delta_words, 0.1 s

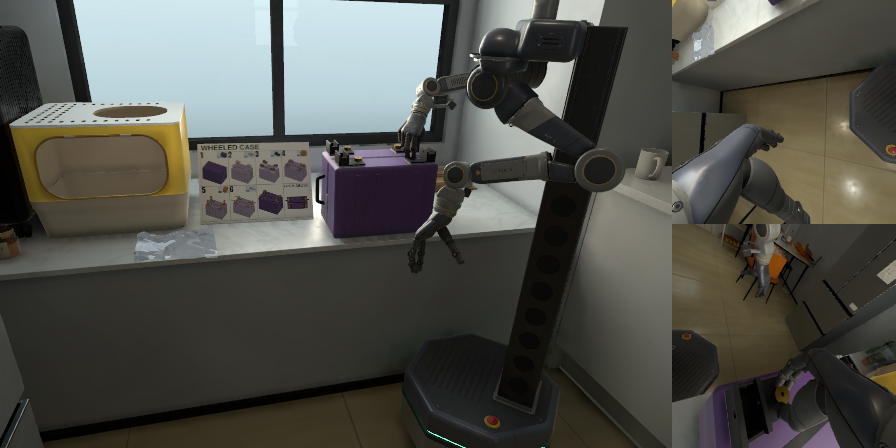R 281 431 1556, 0 100 1, -52 0 -85, 17, tips 9 31 123, 25 60 124, 7 64 125, -10 40 60, -21 40 54. L 284 579 1050, 25 86 -44, 80 -44 -41, 96, tips 15 12 123, 21 -106 124, 4 -106 125, -13 -107 122, -28 -104 102. Base. Camera 1392, 1 41 91, 100 -3 0

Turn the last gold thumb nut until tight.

R away 1 cw 8 close 15t512528489i497491497m498486494r500500499l500500499 L right 0 tipaway 0 B500500500
